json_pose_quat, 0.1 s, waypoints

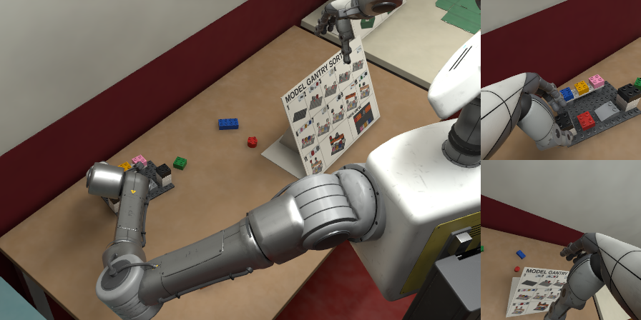R 560 -53 500, 0 0 -100, 100 0 0, 104, tips 9 -10 133, 25 112 135, 7 113 135, -11 113 131. L 621 496 92, 8 -28 -96, -95 -30 1, 45, tips 14 -20 134, 26 -81 135, 7 -81 135, -11 -45 67. Base. Camera -386 624 1306, 61 -30 -74, -37 -93 7
{"right": {"position": [0.560, -0.053, 0.500], "rotation": [0.000, -0.707, -0.707, 0.002], "gripper": 0.104, "thumb": [0.009, -0.010, 0.133], "index": [0.025, 0.112, 0.135], "middle": [0.007, 0.113, 0.135], "ring": [-0.011, 0.113, 0.131]}, "left": {"position": [0.621, 0.496, 0.092], "rotation": [0.090, 0.798, -0.585, 0.117], "gripper": 0.045, "thumb": [0.014, -0.020, 0.134], "index": [0.026, -0.081, 0.135], "middle": [0.007, -0.081, 0.135], "ring": [-0.011, -0.045, 0.067]}, "base": [0.000, 0.000, 0.000]}

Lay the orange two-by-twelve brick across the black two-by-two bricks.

{"right": {"position": [0.560, -0.054, 0.500], "rotation": [0.000, -0.707, -0.707, 0.001]}, "left": {"position": [0.551, 0.443, 0.110], "rotation": [0.092, 0.795, -0.588, 0.118], "gripper": 0.046, "middle": [0.007, -0.082, 0.135], "ring": [-0.011, -0.043, 0.071]}}
